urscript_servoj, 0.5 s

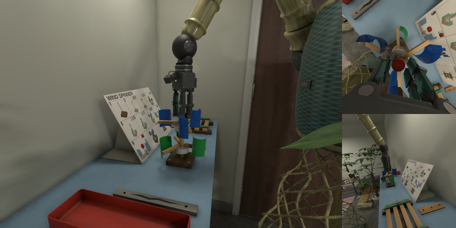R joints 147 -13 22 114 -2 -29 173, 623 36 202, 2 1 -100, 56 -83 1, 38. Torso joints 695. Base. Camera 565 651 344, 16 -96 -23, -99 -16 0
servoj([2.5701, -0.2335, 0.3753, 1.9952, -0.0404, -0.5132, 3.0211])
rq_move(169)
set_torso([0.695])
set_base([0.000, 0.000, 0.0000])

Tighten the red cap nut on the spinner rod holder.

servoj([2.5333, -0.1503, 0.4342, 1.9939, -0.2550, -0.5286, 2.6587])
set_base([0.000, 0.000, -0.0002])
